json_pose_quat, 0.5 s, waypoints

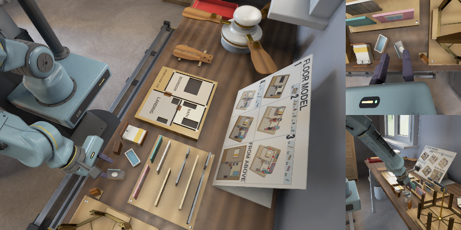R 459 -231 115, 54 7 -84, 11 -99 -2, 31. Base. Camera 694 -287 688, -18 47 -87, 93 36 0
{"arm": {"position": [0.459, -0.231, 0.115], "rotation": [0.024, -0.958, -0.050, -0.281], "gripper": 0.031}, "base": [0.000, 0.000, 0.000]}

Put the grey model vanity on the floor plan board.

{"arm": {"position": [0.472, -0.228, 0.089], "rotation": [0.048, -0.943, -0.152, -0.292]}}
